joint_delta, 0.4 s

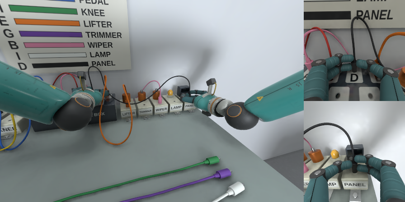R joints 76 52 -108 83 -42 -53 -123, 670 -228 862, 97 20 -12, 19 -98 -2, 6, tips 0 -13 129, 12 8 131, -12 12 131. L joints 86 36 -111 84 -7 -76 -142, 679 162 893, 98 14 -12, 14 -99 -6, 6, tips 0 12 129, 12 -9 130, -12 -12 131. Torso joints 476. Base. Head -7 25. Camera 200 -11 1061, 90 -11 -42, -12 -99 0

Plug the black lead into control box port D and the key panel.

R496498499499498498502494t500516490i500486492m500486492 L497498500496498500502494t500483488i500513492m500516491 T501 B500500500 E501500
